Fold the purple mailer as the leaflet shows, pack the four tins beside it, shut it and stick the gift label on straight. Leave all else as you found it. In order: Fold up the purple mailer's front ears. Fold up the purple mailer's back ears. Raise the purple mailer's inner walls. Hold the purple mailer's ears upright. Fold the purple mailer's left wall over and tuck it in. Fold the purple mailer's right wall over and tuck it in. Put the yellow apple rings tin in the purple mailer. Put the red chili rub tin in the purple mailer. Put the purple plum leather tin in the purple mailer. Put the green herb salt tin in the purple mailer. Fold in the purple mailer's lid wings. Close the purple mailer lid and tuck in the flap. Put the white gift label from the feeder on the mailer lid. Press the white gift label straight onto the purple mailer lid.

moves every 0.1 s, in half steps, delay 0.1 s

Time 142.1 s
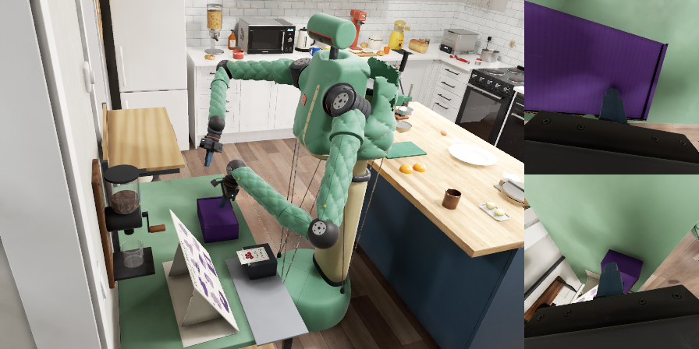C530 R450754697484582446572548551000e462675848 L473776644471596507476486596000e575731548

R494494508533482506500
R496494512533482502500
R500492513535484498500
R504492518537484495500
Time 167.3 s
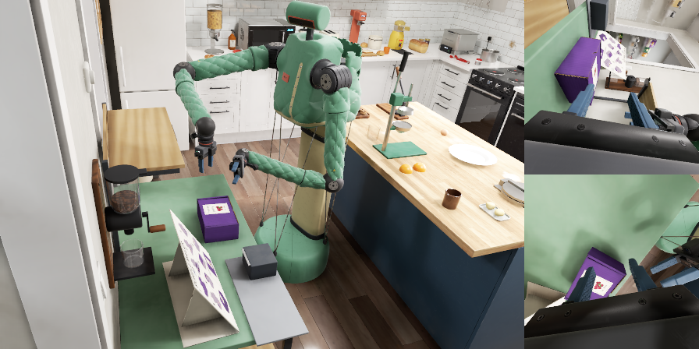C530 R452744674500600500549500587060e412666791 L484760685483502402491400500060e617782725

done
